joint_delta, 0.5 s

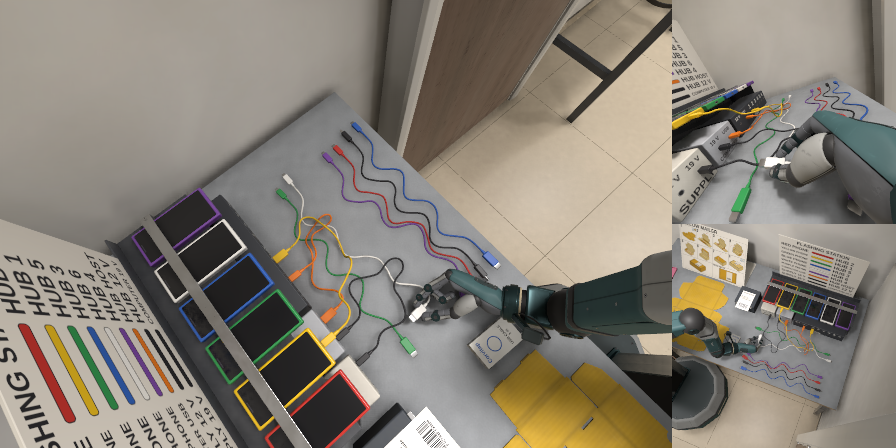R joints -39 84 100 -72 72, 483 384 33, 17 86 -47, 98 -19 0, 4, tips 13 34 125, 16 60 126, 7 45 62. Torso joints 814. Base. Camera 521 519 719, 27 -15 -95, -62 -79 -5

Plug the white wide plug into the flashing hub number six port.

R496425600452521496t502511497i501490497m500500500 B500500500
